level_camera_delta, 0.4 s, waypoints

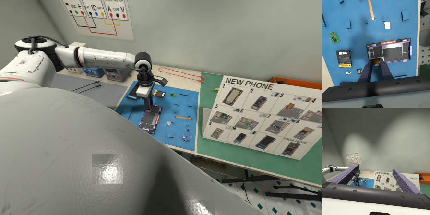R 369 51 -34, -20 7 98, 94 31 16, 128. L -66 482 370, 0 100 -1, -25 0 -97, 29. Base. Head 35 53. Camera 521, 0 80 60, 100 0 0

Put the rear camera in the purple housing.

L500500500500500500506 B500500500 E499500
